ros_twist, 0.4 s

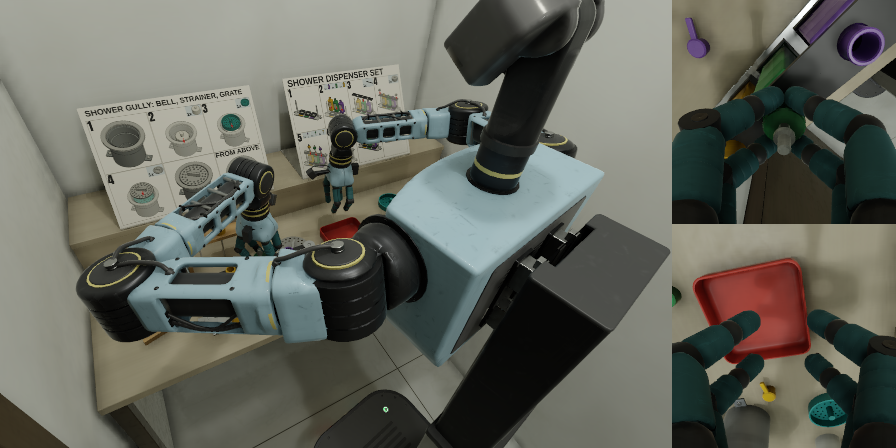R 494 -123 131, 0 0 -100, 94 -33 0, 31, tips 18 -24 131, 19 24 131, -19 24 131, -19 -24 131. L 416 172 155, 0 0 -100, -83 -56 0, 0, tips 19 8 130, 19 -8 130, -19 -8 130, -19 8 130. Base. Camera -116 428 778, 55 -50 -66, -63 -77 6

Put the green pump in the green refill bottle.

right_twist: {linear: {x: 0.000, y: 0.000, z: 0.000}, angular: {x: 0.00, y: 0.00, z: 0.00}}
right_gripper: {position: 0.031}
right_thumb: {thumb_x: 0.000, thumb_y: 0.000, thumb_z: 0.000}
right_index: {index_x: 0.000, index_y: 0.000, index_z: 0.000}
right_middle: {middle_x: 0.000, middle_y: 0.000, middle_z: 0.000}
right_ring: {ring_x: 0.000, ring_y: 0.000, ring_z: 0.000}
left_twist: {linear: {x: 0.000, y: -0.001, z: -0.001}, angular: {x: -0.01, y: 0.00, z: -2.05}}
left_gripper: {position: 0.000}
left_thumb: {thumb_x: 0.000, thumb_y: 0.000, thumb_z: 0.000}
left_index: {index_x: 0.000, index_y: 0.000, index_z: 0.000}
left_middle: {middle_x: 0.000, middle_y: 0.000, middle_z: 0.000}
left_ring: {ring_x: 0.000, ring_y: 0.000, ring_z: 0.000}
cmd_vel: {linear: {x: 0.000, y: 0.000}, angular: {z: 0.000}}
